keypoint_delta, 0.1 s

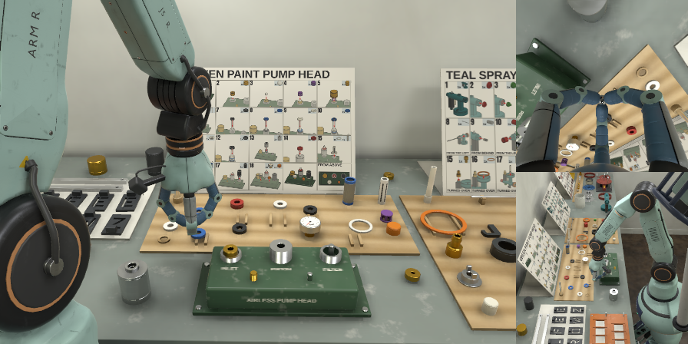R -119 432 642, 0 100 1, -18 -1 98, 9, tips 0 -12 133, 11 6 133, -11 6 133. Base. Camera 501, 0 45 89, 100 0 0

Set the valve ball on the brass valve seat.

R535481472500500508503500491t500509494i488493490m512493490 B500500500
